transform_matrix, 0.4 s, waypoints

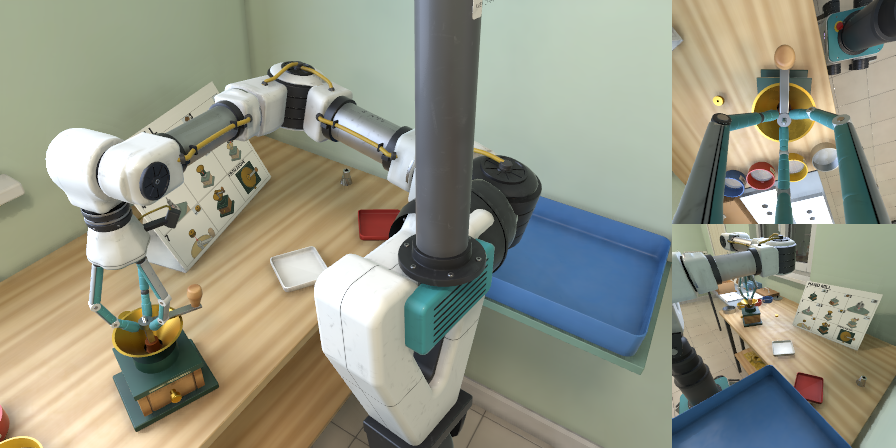R 420 173 169, 0 0 -100, -76 66 0, 18, tips 0 -15 199, 14 8 199, -13 7 199. Base. Camera -174 364 788, 54 -58 -61, -73 -68 0
matrix: -0.655 -0.755 0.000 0.420 -0.755 0.655 -0.003 0.173 0.002 -0.001 -1.000 0.169; gripper: 0.018; thumb: 0.000 -0.015 0.199; index: 0.014 0.008 0.199; middle: -0.013 0.007 0.199
base: 0.000 0.000 0.000

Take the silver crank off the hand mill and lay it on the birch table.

matrix: -0.654 -0.757 -0.002 0.420 -0.757 0.654 0.000 0.174 0.001 0.002 -1.000 0.180; gripper: 0.002; thumb: 0.000 -0.002 0.193; index: -0.006 -0.003 0.191; middle: 0.006 -0.003 0.191
base: 0.001 0.000 0.000
